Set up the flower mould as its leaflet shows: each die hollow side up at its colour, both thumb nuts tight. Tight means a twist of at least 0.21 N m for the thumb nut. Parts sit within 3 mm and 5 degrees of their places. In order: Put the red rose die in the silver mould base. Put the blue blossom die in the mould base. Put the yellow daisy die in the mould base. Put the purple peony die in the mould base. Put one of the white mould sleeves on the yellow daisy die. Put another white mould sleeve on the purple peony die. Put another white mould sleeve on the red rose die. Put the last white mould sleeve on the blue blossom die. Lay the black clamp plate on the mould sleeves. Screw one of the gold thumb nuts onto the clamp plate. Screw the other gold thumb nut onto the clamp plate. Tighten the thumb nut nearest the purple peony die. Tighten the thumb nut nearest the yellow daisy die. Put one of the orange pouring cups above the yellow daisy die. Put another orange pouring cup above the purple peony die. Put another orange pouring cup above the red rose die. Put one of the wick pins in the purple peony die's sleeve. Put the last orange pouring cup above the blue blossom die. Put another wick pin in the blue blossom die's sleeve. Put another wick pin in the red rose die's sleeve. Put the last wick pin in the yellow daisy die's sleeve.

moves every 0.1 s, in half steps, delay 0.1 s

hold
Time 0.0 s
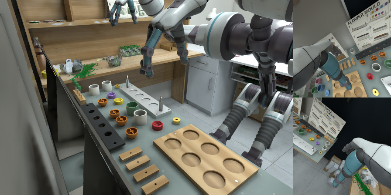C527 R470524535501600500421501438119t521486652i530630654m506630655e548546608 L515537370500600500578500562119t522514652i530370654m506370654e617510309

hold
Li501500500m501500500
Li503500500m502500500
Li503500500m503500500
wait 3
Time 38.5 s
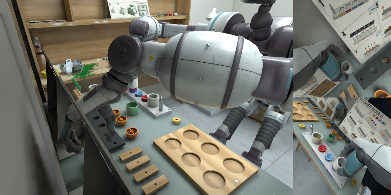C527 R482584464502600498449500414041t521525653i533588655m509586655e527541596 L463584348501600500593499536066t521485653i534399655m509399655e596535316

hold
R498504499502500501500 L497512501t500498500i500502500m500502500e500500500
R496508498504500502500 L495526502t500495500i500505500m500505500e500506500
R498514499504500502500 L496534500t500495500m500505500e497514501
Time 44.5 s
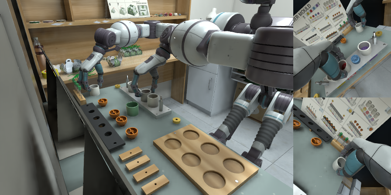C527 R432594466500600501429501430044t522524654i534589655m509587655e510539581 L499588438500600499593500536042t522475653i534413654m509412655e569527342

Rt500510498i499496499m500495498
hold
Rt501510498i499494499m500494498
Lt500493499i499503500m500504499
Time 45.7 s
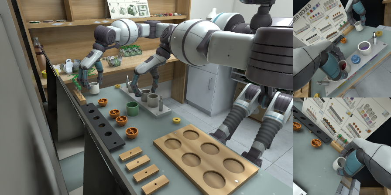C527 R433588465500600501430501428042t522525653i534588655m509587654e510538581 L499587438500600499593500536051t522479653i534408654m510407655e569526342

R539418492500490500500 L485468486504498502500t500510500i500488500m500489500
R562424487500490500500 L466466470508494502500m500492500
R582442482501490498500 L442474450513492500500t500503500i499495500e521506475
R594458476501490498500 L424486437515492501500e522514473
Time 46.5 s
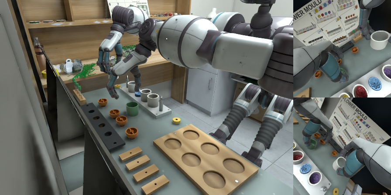C527 R465569457500600500441500419042t522525653i534588655m509587654e514536586 L475581419500599515589493545073t521489653i533396655m510395655e575531335

R605516475499490497500 L421516433514490502500e503536493
R600528477501490498500 L432524443514490502500e503536495
R583546480501490498500 L452532461513490504500e505536494
R563556484499490497500 L471534477512492503500e504532495
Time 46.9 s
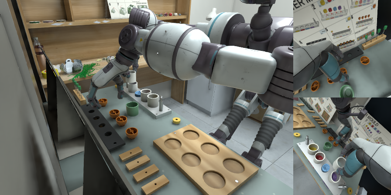C527 R485574453500600500447500415042t522525653i534588655m509587654e516537587 L461585407498597525586489550073t521488653i533396655m510395655e575537334

R538556490499492497500 L489526490
R517546497498492499500
R504526500
R502510501
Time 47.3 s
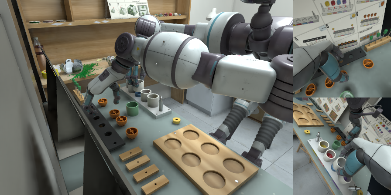C527 R490584451500600500451500413042t522525653i534588655m509587654e517539588 L459588406497596528585488551073t521488653i533396655m510395655e576540333

hold
hold
R498504499500500496500t501513498i500494499m499494499 L497516505502498501500
R496508498501500494500t502522495i499490498m499490497 L497532510
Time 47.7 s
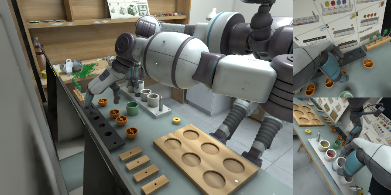C527 R490584451501600499451500413042t522526653i534588655m509587654e517539588 L459588407496596528585488551073t521488653i533396655m510395655e575541333

R496512498500500496500t502528493i499486497m499487496 L497534510
R498514499i498486497 L500522504
R502514501t502528493i498485497m500486496 L510512507
R502516501 L521506512
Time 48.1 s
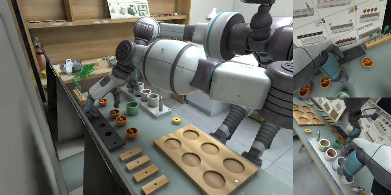C527 R490587451503600499451501413040t522527653i534588655m508586654e517539588 L459593408496596528585489551073t521488653i534395654m510395655e575544334

R500518500m500487496 L525506517i500501500
R498518499 L524506516e505496494
R498512499 L515506510i500502500m499501499
R500504500 L507504503
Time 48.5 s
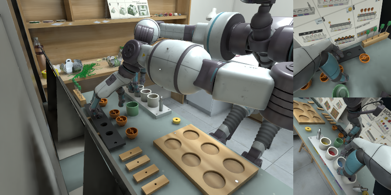C527 R490590451503600499451501413040t522527653i534588655m509586655e517539588 L464594411495596528585490552074t521489653i534395654m509394655e576544332

L502490501
L500480496497500496500
L493482468484498497500
L487496438469498494500
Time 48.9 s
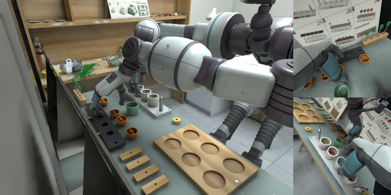C527 R490590451503600499451501413040t522527653i534588655m509586655e517539588 L464591408496597524585491552072t522489653i534396654m509395654e576541333

L484506422463498493500i500499500e490454511
L485510424463498493500
L490504451475498497500
L496500480
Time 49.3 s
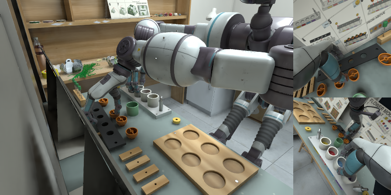C527 R490590451503600499451501413040t522527653i534588655m509586655e517540588 L461592393500600501584499555073t522489653i534395654m509395654e574534335

hold
hold
L496510500498510499500t500498500i500502500m500501500
L492518498498516499500t500495500i500505500m500505500
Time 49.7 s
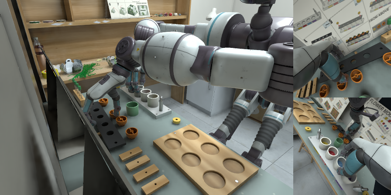C527 R490590451503600499451501413040t522527653i534588655m509586655e517540588 L461593393500600500585500553072t522488653i534396654m509396654e574534335

L494524499500512500500t500495500i500505500
L498522499t500495500i500505500m500504500
L500518500t500496500i500505500m500504500
L498512499t500496500i500505500m500504500
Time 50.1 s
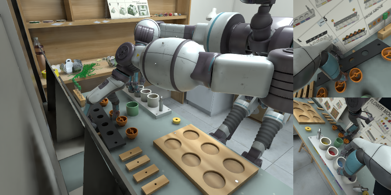C527 R490590451503600499451501413040t522527653i534588655m509586655e517540588 L460597393500600500588500548060t522482653i534402654m509402654e575537334

Lt500496500i500505500m500504500
Lt500496500i500499500m500504500
Lt500496500m500504501
Li500502500m500501500
Lt500487498i499509499m500505498
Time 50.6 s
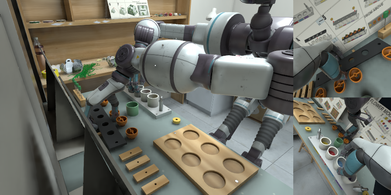C527 R490590451503600499451501413040t522527653i534588655m509586655e517540588 L460598393500600500588500548054t522479653i534403654m509406655e575537334

Lt501477496i499513499m500510497
Rt502521495i498489497m500490497 Lt502474495i499513498m500512497
Rt501507499i499496499m500497499 Lt502473494i499515498m500514497
R500500500t500499500i500501500m500501500 Lt502473494
R500498500
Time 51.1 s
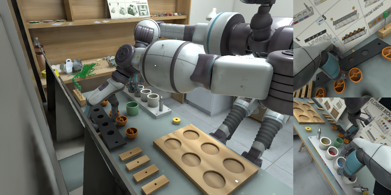C527 R490590451503600499451501413042t522525653i534589655m509586655e517540588 L460598393500600500588500548050t522477653i534407655m509407654e575537334

Ri500501500m500501500
Rt500500499i500501500m500501500
Rt500498500i500503500m500503500
R500490500t500494500i500506500m500508500
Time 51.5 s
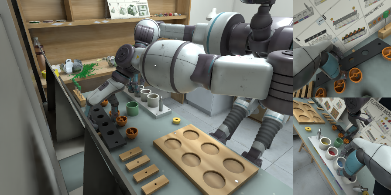C527 R490590451503600499451501413046t522524653i534591655m509589655e517539588 L460598393500600500588500548050t522477653i534407655m509407654e575537334

R500476500i500505500 L500498500
R499454502500496500500t500498500i500502500m500504500 L502484501
R496432505500494500500t500501500 L502464501e503476499
R489412515500490500500t500502500 L505436507e501458503
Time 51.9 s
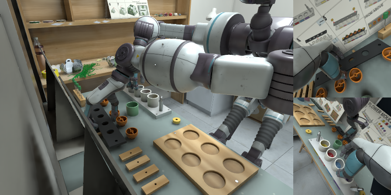C527 R489581451503600499453501412055t521520653i534595655m509595655e517539588 L460595393500600500588500548050t522477653i534407655m509407654e575535334

R479404525502490501500 L512416517500498500500e500452504
R463414544502490501500 L522416533e499454506
R447430559500490500500 L534430545498498499500e498458508
R435448571500488500500 L543446558498498499500e497462510
